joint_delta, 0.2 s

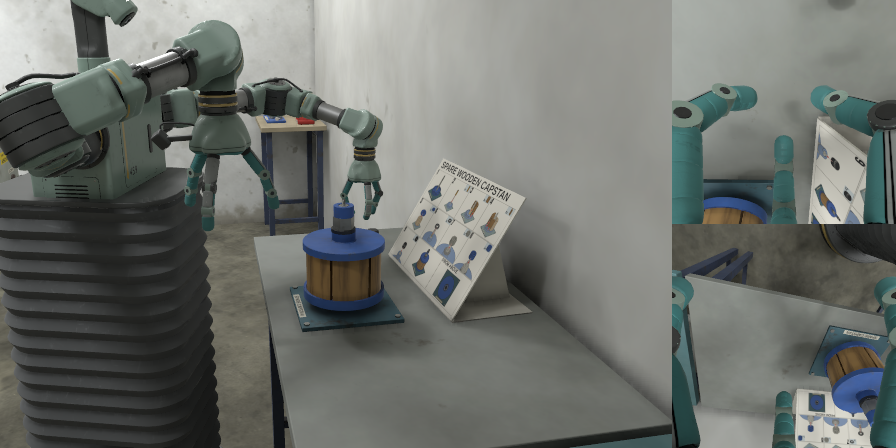R joints 115 63 -90 118 -117 131 100, 384 -318 327, 0 0 -100, 0 100 0, 142, tips 0 -82 147, 71 41 147, -71 41 147. L joints 95 52 -110 75 124 -89 -85, 550 419 109, -1 -1 -100, 67 74 -1, 49, tips 0 33 147, 28 -17 146, -28 -16 146. Torso joints 381. Base. Camera 678 -1242 599, -12 95 -30, 99 12 0

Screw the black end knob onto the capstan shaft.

R504499499497500504496500 L455496501357512532399501t500499499i500500500m500500500 T497 B500500500
